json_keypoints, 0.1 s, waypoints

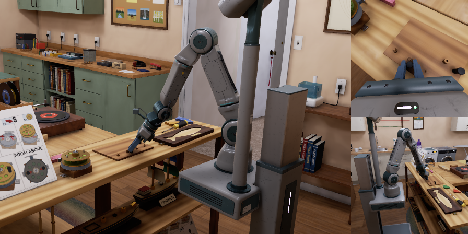R 455 227 34, 43 41 -80, 70 -72 1, 19. Base. Camera -832 1265 658, 67 -68 -28, -70 -71 4
{"arm": {"points": [402.9, 177.7, 130.4, 441.1, 241.4, 34.1, 468.5, 213.3, 34.3]}, "base": [0.0, 0.0, 0.000]}

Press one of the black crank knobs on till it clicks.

{"arm": {"points": [403.3, 177.6, 130.8, 447.7, 234.4, 34.3, 461.8, 220.0, 34.4]}}
